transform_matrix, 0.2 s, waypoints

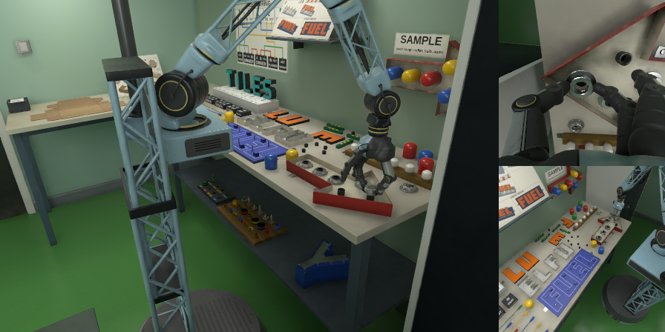R 587 -290 81, -1 0 -100, -17 99 0, 41, tips 0 -34 176, 30 95 176, 0 31 178, -30 95 176. Camera -162 -1074 630, 34 84 -42, 92 -39 -4
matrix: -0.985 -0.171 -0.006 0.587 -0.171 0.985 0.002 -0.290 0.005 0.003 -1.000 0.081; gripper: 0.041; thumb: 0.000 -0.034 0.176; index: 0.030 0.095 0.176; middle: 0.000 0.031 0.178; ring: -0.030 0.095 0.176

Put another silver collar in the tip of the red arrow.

matrix: -0.985 -0.171 0.001 0.586 -0.171 0.985 0.001 -0.290 -0.002 0.001 -1.000 0.073; gripper: 0.026; thumb: 0.000 -0.026 0.174; middle: 0.000 0.018 0.174
